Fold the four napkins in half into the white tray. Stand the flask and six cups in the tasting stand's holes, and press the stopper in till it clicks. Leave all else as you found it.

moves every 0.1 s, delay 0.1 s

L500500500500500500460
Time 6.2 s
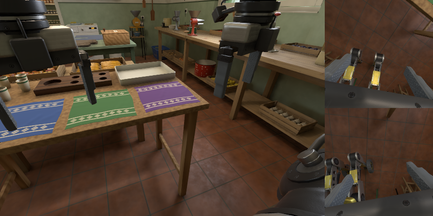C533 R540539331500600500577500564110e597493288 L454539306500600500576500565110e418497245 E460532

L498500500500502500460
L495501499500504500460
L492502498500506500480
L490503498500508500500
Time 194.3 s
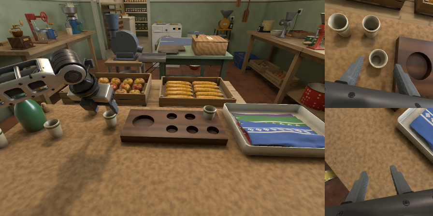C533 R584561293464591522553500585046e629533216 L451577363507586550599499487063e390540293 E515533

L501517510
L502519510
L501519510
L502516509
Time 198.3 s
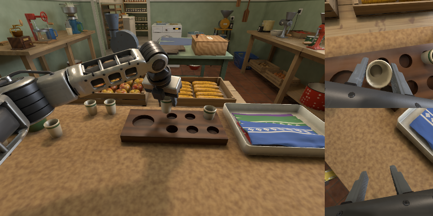C533 R584561293464591522553500585046e629533216 L507575374520587545591500460044e430540317 E515533

L543500503501507499500
L537502502500506500500
L529504501500504500500
L517508501e513500499
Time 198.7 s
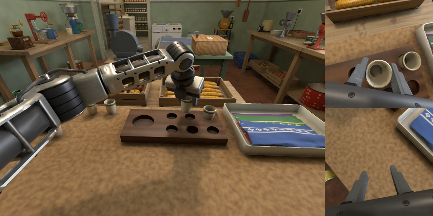C533 R584561293464591522553500585046e629533216 L525576375524587543587500451044e447540319 E515533

L507511500500501500500
L502507500
hold
hold
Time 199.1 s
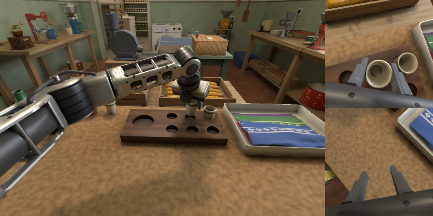C533 R584561293464591522553500585046e629533216 L528579375525587543586500450044e451541319 E515533

L500500500
hold
L500502500
L499504500500500499500
L499505500
L500505500
L500505500
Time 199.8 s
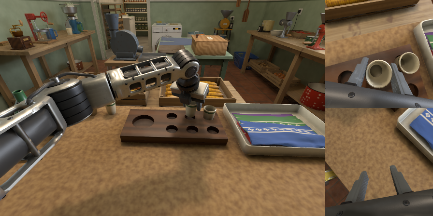C533 R584561293464591522553500585046e629533216 L528580375525587543586499450044e450542318 E515533

L500506500
L500506500
L500506500
L500505500
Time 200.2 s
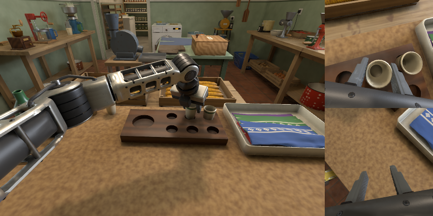C533 R584561293464591522553500585046e629533216 L528583375525587543586499450044e450543318 E515533

L500505500
L500505500
L500505500
L500505500
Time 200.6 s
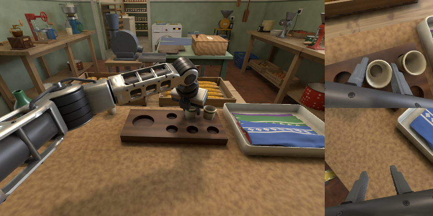C533 R584561293464591522553500585046e629533216 L528585375525587543586499450044e450544318 E515533

hold
hold
L500502500500500500512
hold
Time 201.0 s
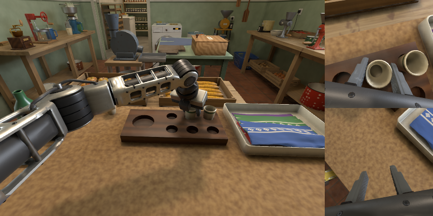C533 R584561293464591522553500585046e629533216 L528586375526587543586499450044e450545318 E515533

hold
hold
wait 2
L498494497
L496487493
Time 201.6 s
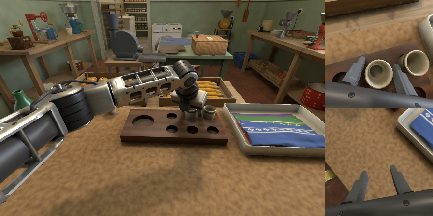C533 R584561293464591522553500585046e629533216 L528587375526587543586499450056e450545318 E515533

L494480491
L493477490
L488477490
L481480492500498500500
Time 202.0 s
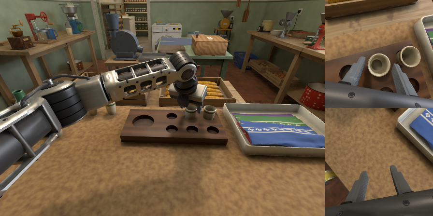C533 R584561293464591522553500585046e629533216 L526579372526586543586499450056e446542319 E515533

L471487499500496500500e475490499
L463495505500495501500e471496497
L458499508500493500500e468500495
L456501509500493500500
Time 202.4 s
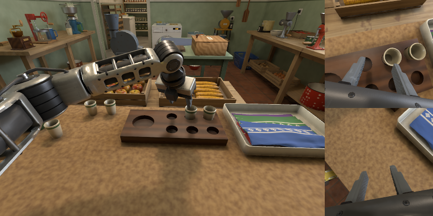C533 R584561293464591522553500585046e629533216 L514573371523586545589500454056e436540318 E515533

L456501509500493500500
L456502509499493500500
L456502509499493501500
L456501509500493501500
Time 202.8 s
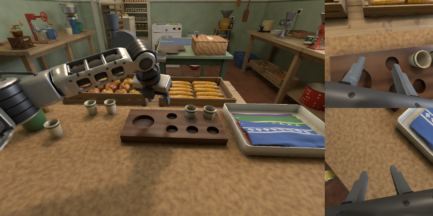C533 R584561293464591522553500585046e629533216 L494574374519586547593499464056e422540314 E515533

L456501509500493500500
L455502509500493500500e474498487
L456502509500493500500e476496487
L457501509500493500500
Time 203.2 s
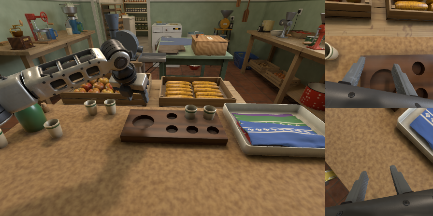C533 R584561293464591522553500585046e629533216 L475575378513587548597500474056e410541309 E515533

L458501509500493501500
L461501508500494501500
L466501506500495500500
L471501506500495500500
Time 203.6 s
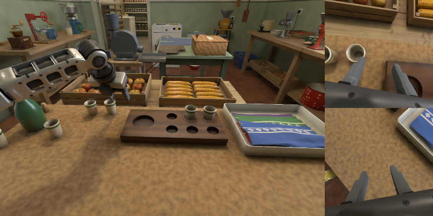C533 R584561293464591522553500585046e629533216 L456575382508587549599500484056e402540304 E515533

L477500505500496500500
L483500503500497500500
L491500502
L497501501
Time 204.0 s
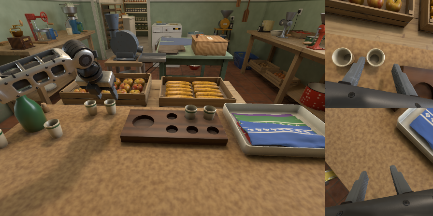C533 R584561293464591522553500585046e629533216 L446575384505587550599500490056e399540301 E515533

hold
hold
L500505503
L500511506
